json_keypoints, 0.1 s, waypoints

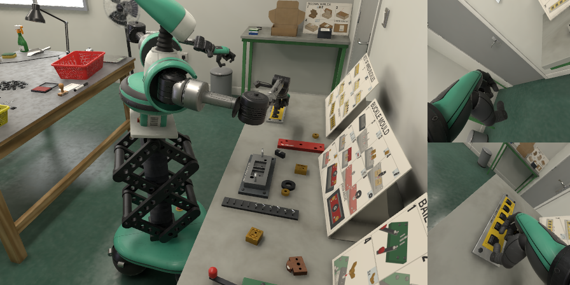R 550 -5 34, 0 1 -100, 45 89 1, 13, tips 17 27 106, 18 67 108, 6 44 74, -10 40 66, -21 39 60. L 442 468 128, 37 24 -90, -92 -4 -39, 14, tips 17 -27 106, 17 -67 108, 6 -44 74, -10 -40 66, -21 -39 60. Base. Camera -50 -1347 731, 19 84 -51, 98 -22 -1
{"right": {"points": [550.1, -5.7, 153.9, 543.0, -19.6, 33.8, 557.7, 9.6, 34.0], "thumb": [17.5, 27.3, 106.3], "index": [17.5, 66.5, 107.8], "middle": [6.1, 43.5, 74.0], "ring": [-9.5, 40.1, 66.0], "little": [-21.1, 38.8, 59.7]}, "left": {"points": [397.5, 439.5, 236.1, 426.4, 467.5, 121.9, 457.3, 468.9, 135.0], "thumb": [17.1, -26.7, 106.2], "index": [17.4, -66.7, 108.1], "middle": [6.4, -43.8, 74.1], "ring": [-9.9, -40.2, 66.0], "little": [-21.1, -38.8, 59.6]}, "base": [0.0, 0.0, 0.000]}

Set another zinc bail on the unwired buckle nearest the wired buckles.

{"right": {"points": [550.0, -10.8, 171.1, 544.3, -21.4, 51.0, 556.1, 1.2, 51.2], "thumb": [17.5, 31.5, 106.3], "index": [17.6, 60.0, 107.9], "middle": [6.1, 43.8, 73.2], "ring": [-9.6, 40.1, 66.0], "little": [-20.8, 38.8, 59.8]}, "left": {"points": [398.0, 439.3, 236.1, 426.4, 466.6, 121.5, 458.2, 468.0, 134.9], "index": [17.4, -67.4, 108.2], "middle": [6.3, -43.9, 73.6], "little": [-20.8, -38.7, 59.6]}, "base": [0.1, 0.4, 0.000]}
